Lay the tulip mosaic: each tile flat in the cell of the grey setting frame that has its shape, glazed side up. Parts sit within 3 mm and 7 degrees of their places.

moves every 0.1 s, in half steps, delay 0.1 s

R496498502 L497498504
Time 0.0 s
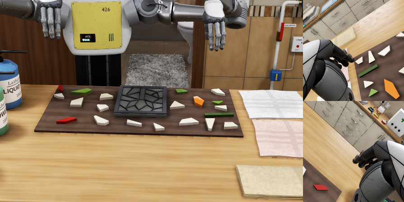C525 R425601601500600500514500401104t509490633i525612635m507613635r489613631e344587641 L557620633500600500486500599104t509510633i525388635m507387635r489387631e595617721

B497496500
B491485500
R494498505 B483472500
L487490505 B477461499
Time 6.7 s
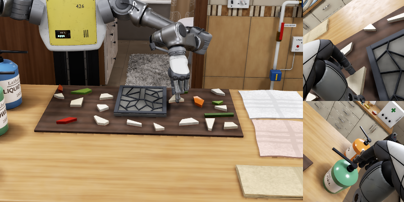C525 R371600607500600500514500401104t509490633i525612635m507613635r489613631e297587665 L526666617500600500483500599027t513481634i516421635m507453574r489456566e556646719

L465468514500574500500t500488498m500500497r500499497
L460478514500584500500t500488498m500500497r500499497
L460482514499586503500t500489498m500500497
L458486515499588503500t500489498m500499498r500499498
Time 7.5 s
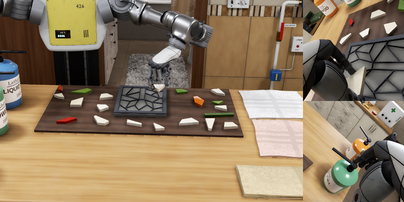C525 R371600607500600500514500401104t509490633i525612635m507613635r489613631e297587665 L510658622501600499585500552028t513481634i516421635m507452568r489453560e556637713

L457500516503588501500t500489498
L457502516503586501500t500489499
L457502516502588499500t500489499e454480429
L457504516502588499500t500488499e462450436
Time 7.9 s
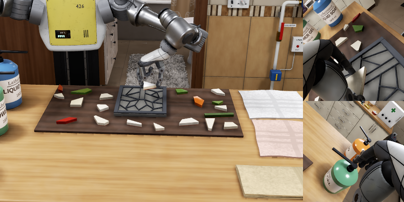C525 R371600607500600500514500401104t509490633i525612635m507613635r489613631e297587665 L502659625500600499599500489028t513481634i516421635m507452568r489453560e549637700

L458506515502586499500t500488498e465432442
L459508517502586499500t500488498e461426444
L461510516500582500500t500488498e460434449
L470516511500562500500t500488498e462458459
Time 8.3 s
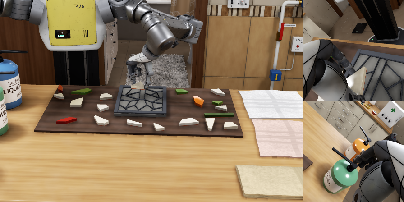C525 R371600607500600500514500401104t509490633i525612635m507613635r489613631e297587665 L493661628500600500573500431028t513481634i516421635m507452568r489453560e542624688

L481522508502538499500t500488498e472482472
L492516506502518499500t500489498e486488487
L500506504500506500500t500489498e491496491
Lt500488498e495500496
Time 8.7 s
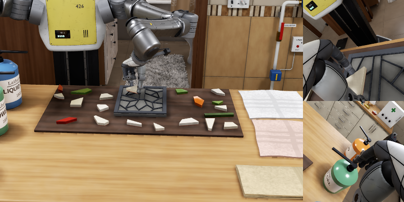C525 R371600607500600500514500401104t509490633i525612635m507613635r489613631e297587665 L489665629500600500553500415028t513481634i516421635m507452568r489453560e537618683

Lt500488498
L499500503t500488498
L499512503500498500500t500488498e495498496
L499522503t500488498e495490496
L499520503t500488498
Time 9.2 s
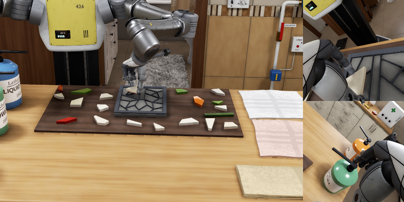C525 R371600607500600500514500401104t509490633i525612635m507613635r489613631e297587665 L489666629500600500553500415028t513481634i516421635m507452568r489453560e537617683

L501514502t500491499i501508499
L501506502t500497500i500503500
L499502503t500501500i500499500
hold
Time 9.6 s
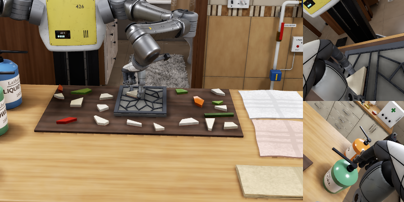C525 R371600607500600500514500401104t509490633i525612635m507613635r489613631e297587665 L489669629500600500553500415029t513481634i516420635m507452568r489453560e537617683

Lt500501500
L501496502t500501500i500499500
L501494502t500503500i500497500
L501486502
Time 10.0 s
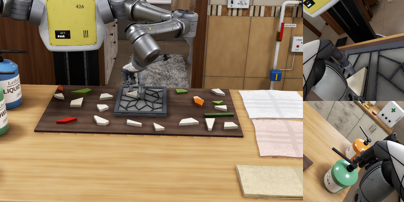C525 R371600607500600500514500401104t509490633i525612635m507613635r489613631e297587665 L489669629500600500553500415031t513483634i516419635m507452568r489453560e537617683

L500480504t500501500i500497500m500501505r500502505e497482495
L499484503i500498500m500502508r500503507e495482496
Lm500502508r500503507
Li500499500m500500506r500501506
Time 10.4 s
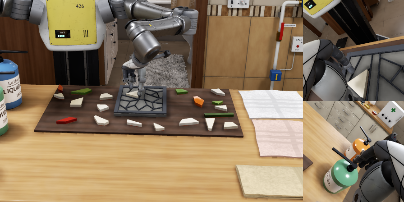C525 R371600607500600500514500401104t509490633i525612635m507613635r489613631e296587665 L489667629500600500553500415034t513485634i516415635m507453573r489455565e537614683

Lm500499504
L499496503m500499503
L484484504498502501500r500500501
L463474506497506504500t500499500i500502500
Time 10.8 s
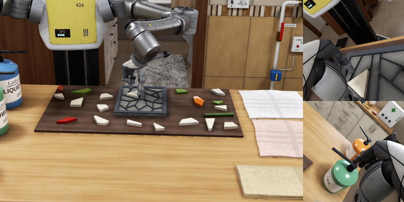C525 R371600607500600500514500401104t509490633i525612635m507613635r489613631e296587665 L489667629500600500553500415034t513484634i516415635m507453579r489456570e537614683

L428476509495512507500t501496500i500505500
L398484508493516513500
L385490509494520514500i500505500e454508461
L385494509494520514500t500497500e450508461
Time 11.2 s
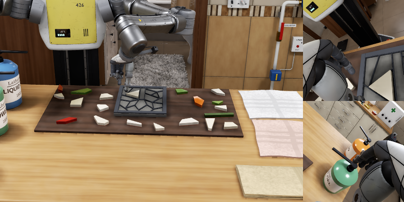C525 R371600607500600500514500401104t509490633i525612635m507613635r489613631e296587665 L474662630494600497546500411030t513482634i516419635m507453580r489456571e533614679

L383496510492520515500e445514461
L384498511495518516500t501497500e439520462
L383500510495520516500t500498500i500503500e432518461
L385502509495520516500t500494499i501508499m500500498r500500498e426520462
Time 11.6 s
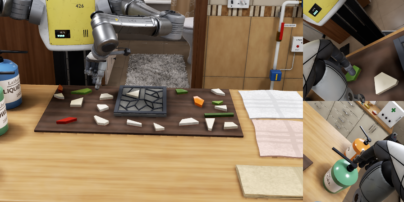C525 R371600607500600500514500401104t509490633i525612635m507613635r489613631e296587665 L448662631484598494533500405025t514479634i516421635m507453580r489456571e521616670

L385508509496520518500t500499500i500501500m500500501r500500501e420524463
L389510509498518517500i500497500m500500501r500500501e423524470
L418520507498514513500e440522480
L451524506497508508500e460526489
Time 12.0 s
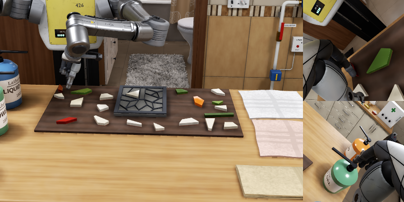C525 R371600607500600500514500401104t509490633i525612635m507613635r489613631e296587665 L420664633471595496517501401022t514476634i517423635m507453580r489456571e502621662

L480516504e482516496
hold
hold
hold
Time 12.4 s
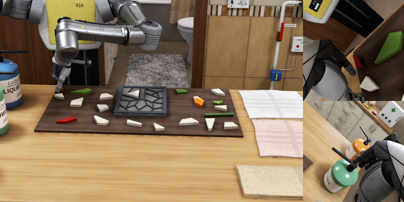C525 R371600607500600500514500401104t509490633i525612635m507613635r489613631e296587665 L416667633468595496515500401023t514477634i517422635m507453580r489456571e500622661

L502518504500496500500
L504536503500494500500
L504536503
L502524504498498501500t500499500
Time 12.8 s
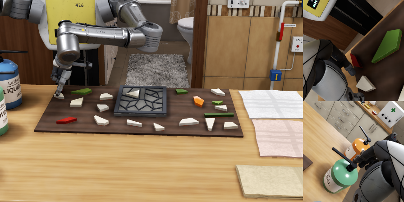C525 R371600607500600500514500401104t509490633i525612635m507613635r489613631e296587665 L416671633469595495517500401023t514477634i517422635m507453580r489456571e501625662

L502512504t501496500i500504500
Li500507500
Lt501496500i500504500
Lt501497500i500504500
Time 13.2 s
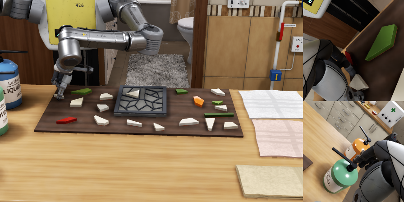C525 R371600607500600500514500401104t509490633i525612635m507613635r489613631e296587665 L416674633468595494518500402018t515474634i517425635m507453580r489456571e501627662

Lt500497500i499504500
Lt500497500
Lt500499500i500502500
Lt500495499i501505499m500500498r500500498
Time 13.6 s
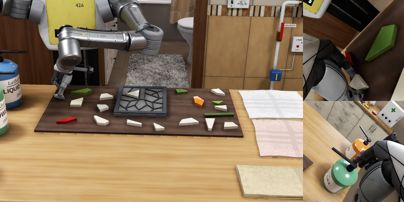C525 R371600607500600500514500401104t509490633i525612635m507613635r489613631e296587665 L416674633468595494518500402015t515471634i516428636m507453580r489456571e501627662

Lt500493498i501507498m500500496r500500497
L501496502t500491498i501509498r500500497
L501482502t500491498i501509498m500500497r500500497
L504466503501498502500t500491498m500500497r500500497
L512454501500488500500t500491498m500500497r500500497
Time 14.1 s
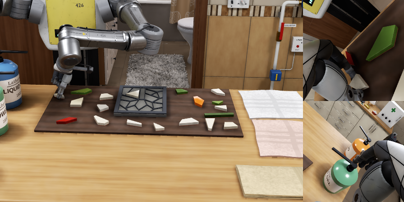C525 R371600607500600500514500401104t509490633i525612635m507613635r489613631e296587665 L416673633468595494518500402013t515470634i516429635m507453576r489456568e501627662

L523452497500472500500t500490498i501509498m500500497r500500497e537472510
L543460491500446500500t500490498m500500497r500499497e573478527
L560472484501424502500t500490498i501510498m500500497r500499497e600484544
L569480482501412502500t500489498i502512497m500500497r500499497
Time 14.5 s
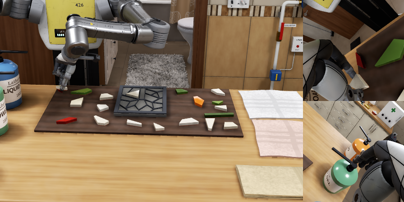C525 R371600607500600500514500401104t509490633i525612635m507613635r489613631e296587665 L422663631472595485546499411013t515470634i516429636m507453572r489456563e516620668

L569484482501410502500t500489498m500500497r500499498
L567486481499410503500t500489497m500499498
L565488482498412501500t500489497r499499499
L566490479498410501500t500489497i501511497m500499499
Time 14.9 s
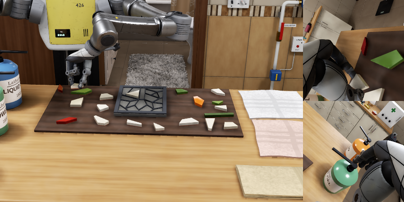C525 R371600607500600500514500401104t509490633i525612635m507613635r489613631e296587665 L436660626485595472588500452013t515470634i517429636m507452569r489454561e532617678

L566494479498410501500t500489497
L564494480498412501500t500489497
L563496478498412501500t500489497i502511497
L564496475498410501500t500489497
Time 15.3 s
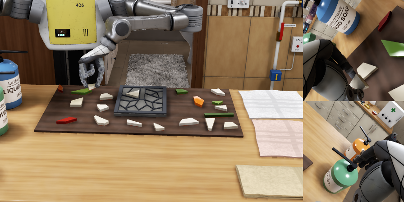C525 R371600607500600500514500401104t509490633i525612635m507613635r489613631e296587665 L451659621506595469599500516013t515470634i516429636m507451568r488454560e544613690

L564498475498410501500t500489497
L566500474497410499500t500489497
L565500473496410497500t500488497
L566500472498410496500t500488497
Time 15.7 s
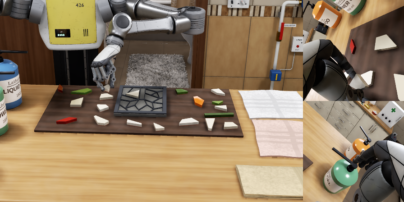C525 R371600607500600500514500401104t509490633i525612635m507613635r489613631e296587665 L465658616523595479568500574013t515470634i517430635m507451568r488454560e546617692

L566502472499410498500t500489497e468506465
L568502471499408498500t500489497e464504462
L567502474498410496500t500489497e462506461
L567504474500410496500t500489497e455510458
